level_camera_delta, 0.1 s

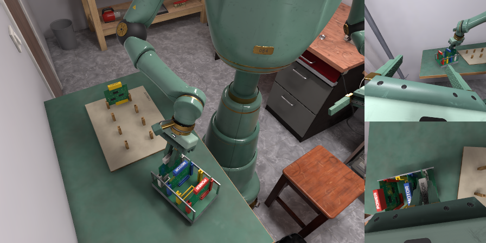R -39 671 411, -30 90 -31, -72 0 69, 13. L 449 488 427, -85 15 -51, -43 37 82, 110. Base. Camera 810, 0 76 65, 100 0 0

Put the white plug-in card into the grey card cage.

R500518500500500500487 L500500500 B500500500
